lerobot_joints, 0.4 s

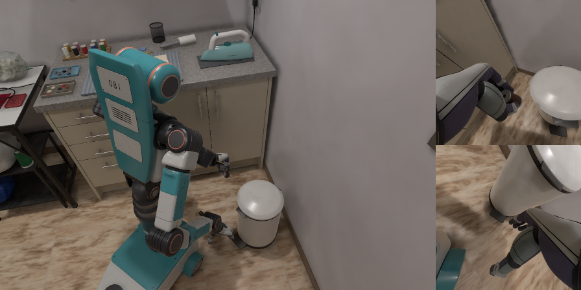R joints -34 10 4 100 -2 -37 30, 128 -281 277, -33 9 -94, 86 -38 -34, 93, tips 15 -10 122, 21 103 119, 4 105 123, -13 105 119, -28 102 98. L joints 53 -7 -96 108 2 -112 115, 325 -210 569, 3 -23 -97, -97 -23 3, 21, tips 15 -25 122, 20 -60 122, 4 -62 123, -12 -56 120, -27 -57 108. Torso joints 165. Camera -364 -677 1603, 56 42 -71, 55 -83 -5
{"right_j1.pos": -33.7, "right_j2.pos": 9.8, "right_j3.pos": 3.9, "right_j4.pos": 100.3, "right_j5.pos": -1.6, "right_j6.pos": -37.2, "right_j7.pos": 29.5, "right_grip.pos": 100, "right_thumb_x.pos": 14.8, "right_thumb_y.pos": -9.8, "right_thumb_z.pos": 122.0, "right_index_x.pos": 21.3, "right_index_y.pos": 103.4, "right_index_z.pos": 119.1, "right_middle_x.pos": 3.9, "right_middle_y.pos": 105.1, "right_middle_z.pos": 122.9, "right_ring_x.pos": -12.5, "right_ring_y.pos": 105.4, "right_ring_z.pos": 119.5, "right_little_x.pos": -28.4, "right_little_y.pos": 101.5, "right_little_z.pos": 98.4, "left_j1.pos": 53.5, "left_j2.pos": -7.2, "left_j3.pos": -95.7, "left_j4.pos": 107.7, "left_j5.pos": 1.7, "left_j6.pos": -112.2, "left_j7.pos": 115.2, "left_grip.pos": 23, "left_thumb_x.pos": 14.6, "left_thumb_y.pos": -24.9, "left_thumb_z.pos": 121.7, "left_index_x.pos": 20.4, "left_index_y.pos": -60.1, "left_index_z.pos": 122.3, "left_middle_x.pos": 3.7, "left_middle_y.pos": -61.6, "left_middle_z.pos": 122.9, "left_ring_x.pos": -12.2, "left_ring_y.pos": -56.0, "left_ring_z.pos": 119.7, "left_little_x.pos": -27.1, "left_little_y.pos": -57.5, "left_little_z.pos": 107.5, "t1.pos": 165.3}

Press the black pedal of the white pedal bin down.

{"right_j1.pos": -33.0, "right_j2.pos": 8.6, "right_j3.pos": 5.2, "right_j4.pos": 101.2, "right_j5.pos": -1.1, "right_j6.pos": -35.7, "right_j7.pos": 27.8, "right_grip.pos": 100, "right_thumb_x.pos": 14.8, "right_thumb_y.pos": -9.7, "right_thumb_z.pos": 122.0, "right_index_x.pos": 21.3, "right_index_y.pos": 103.4, "right_index_z.pos": 119.1, "right_middle_x.pos": 3.9, "right_middle_y.pos": 105.1, "right_middle_z.pos": 122.9, "right_ring_x.pos": -12.6, "right_ring_y.pos": 105.3, "right_ring_z.pos": 119.5, "right_little_x.pos": -28.4, "right_little_y.pos": 101.5, "right_little_z.pos": 98.4, "left_j1.pos": 49.2, "left_j2.pos": -7.5, "left_j3.pos": -92.5, "left_j4.pos": 109.0, "left_j5.pos": -6.7, "left_j6.pos": -114.0, "left_j7.pos": 108.3, "left_grip.pos": 7, "left_thumb_x.pos": 17.1, "left_thumb_y.pos": -46.1, "left_thumb_z.pos": 115.1, "left_index_x.pos": 19.9, "left_index_y.pos": -49.3, "left_index_z.pos": 119.4, "left_middle_x.pos": 4.4, "left_middle_y.pos": -53.1, "left_middle_z.pos": 119.2, "left_ring_x.pos": -12.2, "left_ring_y.pos": -56.8, "left_ring_z.pos": 119.7, "left_little_x.pos": -27.5, "left_little_y.pos": -58.0, "left_little_z.pos": 107.7, "t1.pos": 123.7}
